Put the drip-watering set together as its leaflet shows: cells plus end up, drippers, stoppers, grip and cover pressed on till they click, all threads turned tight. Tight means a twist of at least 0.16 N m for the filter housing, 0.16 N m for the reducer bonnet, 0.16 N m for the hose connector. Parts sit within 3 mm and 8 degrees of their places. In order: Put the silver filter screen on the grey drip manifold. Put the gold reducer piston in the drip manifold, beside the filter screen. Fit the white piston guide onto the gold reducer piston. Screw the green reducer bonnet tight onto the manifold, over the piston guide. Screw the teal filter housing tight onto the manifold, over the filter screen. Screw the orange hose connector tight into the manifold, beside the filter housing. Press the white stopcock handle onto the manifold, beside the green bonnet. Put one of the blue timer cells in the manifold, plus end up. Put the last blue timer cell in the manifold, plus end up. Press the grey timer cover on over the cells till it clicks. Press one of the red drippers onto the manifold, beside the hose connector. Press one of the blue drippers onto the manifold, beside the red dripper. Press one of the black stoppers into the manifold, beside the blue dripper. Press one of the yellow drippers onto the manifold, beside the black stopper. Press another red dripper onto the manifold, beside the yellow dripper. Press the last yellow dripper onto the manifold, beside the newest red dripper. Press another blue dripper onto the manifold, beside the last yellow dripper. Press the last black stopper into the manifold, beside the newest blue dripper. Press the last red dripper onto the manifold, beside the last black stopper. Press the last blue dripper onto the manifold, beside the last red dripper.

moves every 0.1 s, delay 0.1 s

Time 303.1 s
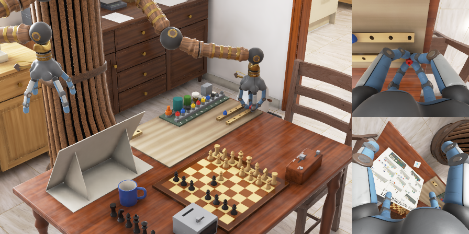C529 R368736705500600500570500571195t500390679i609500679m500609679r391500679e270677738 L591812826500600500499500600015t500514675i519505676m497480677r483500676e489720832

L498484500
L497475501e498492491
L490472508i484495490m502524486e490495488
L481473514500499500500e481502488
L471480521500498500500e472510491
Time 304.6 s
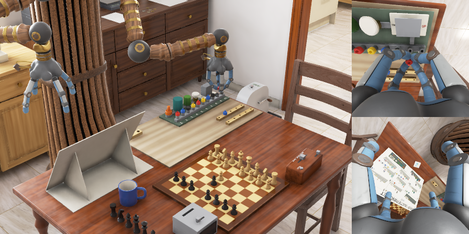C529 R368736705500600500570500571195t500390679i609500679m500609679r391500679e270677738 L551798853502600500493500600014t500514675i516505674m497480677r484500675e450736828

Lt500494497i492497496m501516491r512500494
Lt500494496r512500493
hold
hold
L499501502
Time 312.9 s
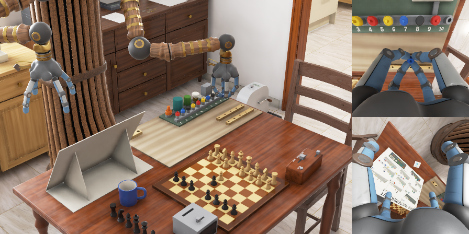C529 R368737705500600500570500571195t500390679i609500679m500609679r391500679e270677738 L556795829501600499497501600015t500519675i517503675m498484675r484496676e452728821

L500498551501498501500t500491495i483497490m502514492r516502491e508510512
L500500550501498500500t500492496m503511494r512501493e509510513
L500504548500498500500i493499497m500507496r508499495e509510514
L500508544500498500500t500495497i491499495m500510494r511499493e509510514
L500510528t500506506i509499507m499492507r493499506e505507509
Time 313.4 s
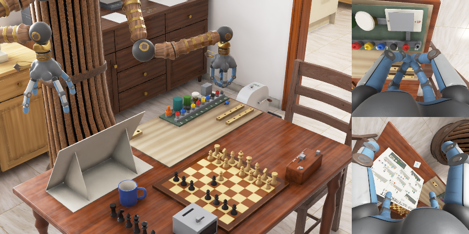C529 R368736705500600500570500571195t500390679i609500679m500609679r391500679e270677738 L556795856500600499493501600004t500513673i511501672m501489672r491501672e456734828

L500506510i508499507r493499507
Lt500504505i506499506m499494506r495499506
Lt500498502i500499503m500500503r500500503
Lt500495500i496499501m500503501r504500500
L500500502t500495500i495500500m500505500r506500500
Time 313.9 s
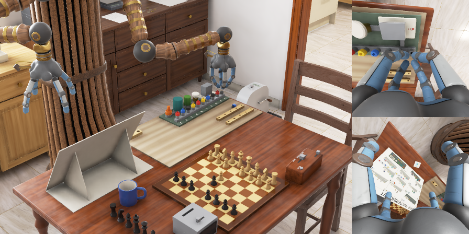C529 R368737705500600500570500571195t500390679i609500679m500609679r391500679e270677738 L556797860500600500492500600015t500517679i517500679m500483679r485500679e457736830

Lt500494500i494500500m500506500r506500500
Lt500495500i494500500m500506500r506500500
Lt500499499i499500499m500501499r501500499
L500492500t500507499i507500499m500494498r492500498
L501481499t500512499i513500499m500488498r486500498
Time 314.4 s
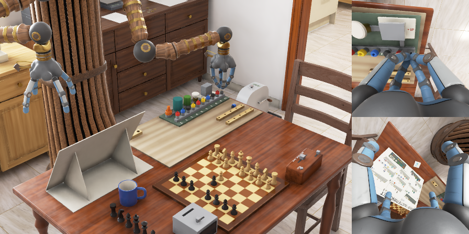C529 R368736705500600500570500571195t500390679i609500679m500609679r391500679e270677738 L556797860500600500492500600006t500513679i512500680m500487680r489500680e457736831

L507474491t500518501i517500500m500484500r481500500
L514471479t500515500i516500500m500484500r483500500e515482486
L521477468t500509500m500489501e518478483
L525487461e518478486
L526495460r498500501e518480489
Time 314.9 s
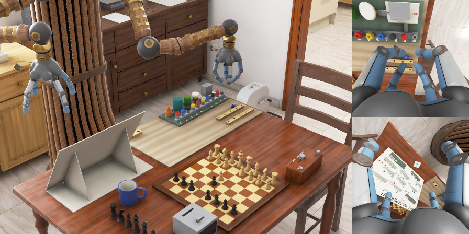C529 R368737705500600500570500571195t500390679i609500679m500609679r391500679e270677738 L563785849500600500492500600044t500532679i532500678m500468679r469500678e462729825

L525499461e517482491
L519504471
L511508483
L504508494
L501504499
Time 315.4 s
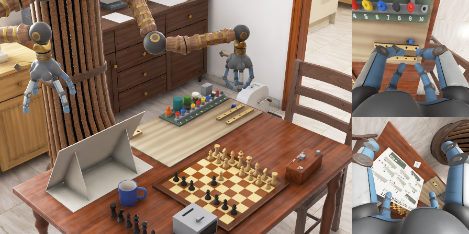C529 R368736705500600500570500571195t500390679i609500679m500609679r391500679e270677738 L573786833500600501492499600046t500533679i533500679m500467679r467500679e470722822

hold
hold
hold
Lt500509499i506500500m500505500r495500499
Lm500510497
Lt500510500i506500500m500511495r495500499
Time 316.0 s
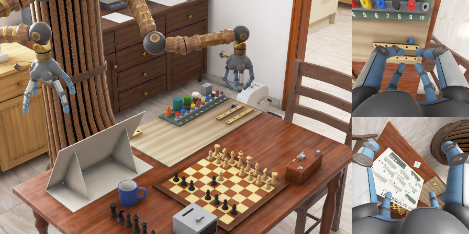C529 R368736705500600500570500571195t500390679i609500679m500609679r391500679e270677738 L573787833500600500492500600047t500534679i534500679m500468679r467500679e470722822

Lt500508501i506500501m500511495r493500501
Lm500511495
Li503500500m500511494
Lm500510494r498500500
Lm500510494
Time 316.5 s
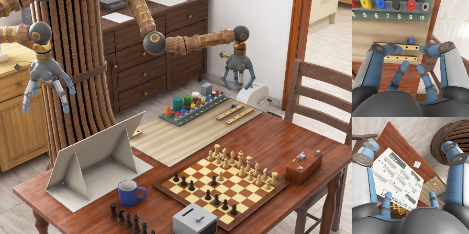C529 R368736705500600500570500571195t500390679i609500679m500609679r391500679e270677738 L573787833500600500492500600042t500547679i542500679m500484672r458500679e470722822

Lm500510493
Lm500510493
Lm500509493
Lm500509492
L500499501m500507494
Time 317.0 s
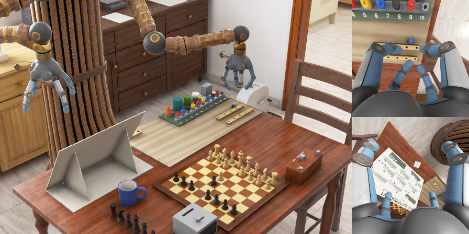C529 R368736705500600500570500571195t500390679i609500679m500609679r391500679e270677738 L573787833500600500492500600028t500547679i542500679m500499662r458500679e470722822

L499494502500497500500m500507493
L498490503500493500500m500507493
L495496505500489500500m500507493
L493506508500485500500m500506493
L494514508500483500500m500506493e497498497
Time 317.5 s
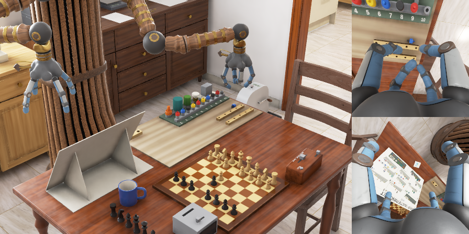C529 R368736705500600500570500571195t500390679i609500679m500609679r391500679e270677738 L572785834500600500483500599017t500547679i542500679m500510652r458500679e469721821

L496517506500482501500m500506493
L497519503500482501500m500506492
L498520503500483500500m500505492
L499520502500483499500m500505492
L499519502500483500500m500505492
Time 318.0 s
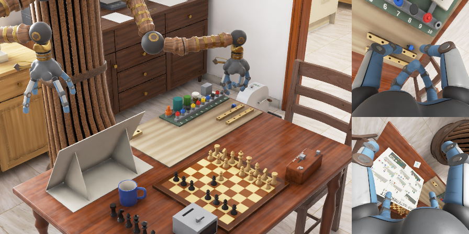C529 R368736705500600500570500571195t500390679i609500679m500609679r391500679e270677738 L570794836500600500451500587009t500547679i542500679m500518641r458500679e467721820

L499518502500483500500m500505492e502497498
L500519502500484500500m500504492
L500520501500490500500m500504492
L500520502m500504492
L500513502m500503493
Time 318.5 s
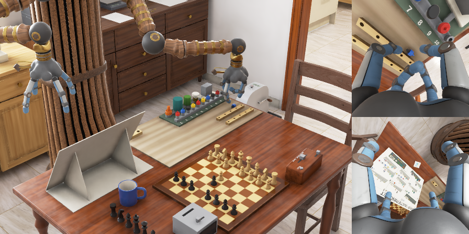C529 R368736705500600500570500571195t500390679i609500679m500609679r391500679e270677738 L570805836499600500429499570003t500547679i542500679m500525629r458500679e468721821

Lm500501495
Lm500500496
L499499501m500500497
Lm500500497
Lm500500497
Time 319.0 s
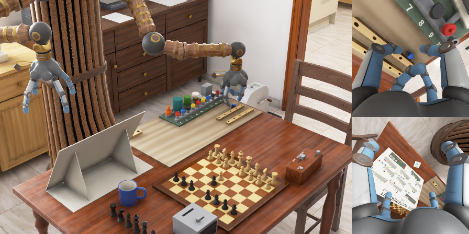C529 R368736705500600500570500571195t500390679i609500679m500609679r391500679e270677738 L570808836500600500429499570000t500547679i542500679m500527621r458500679e468723822

Lt500495503i496500501m500500497r505500501
Lt500493501m500500497
Lt500492501i495500500m500499497r505500500
Lt500492500i495500499m500499497r505500499
Lt500492500m500499497
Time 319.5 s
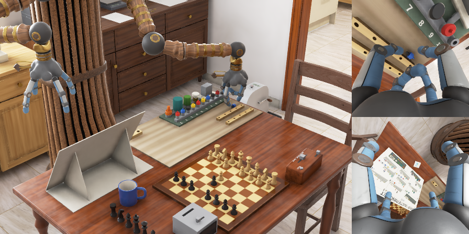C529 R368736705500600500570500571195t500390679i609500679m500609679r391500679e270677738 L570808836500600500429499570000t500540681i538500679m500527616r462500680e468723822

Lt500491499m500500497
Lt500490498m500500498
Lt500489498i499500500
Lt500489497
Lt500489497
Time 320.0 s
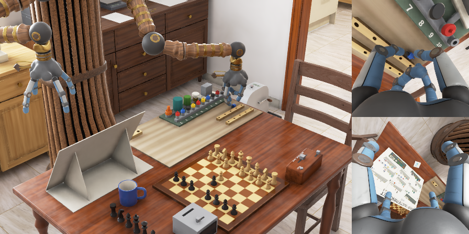C529 R368736705500600500570500571195t500390679i609500679m500609679r391500679e270677738 L570808836500600500429499570000t500525679i535500679m500526613r465500679e468723822

Lt500489496
Lt500489496
Lt500489495
Lt500489495
Lt500489494
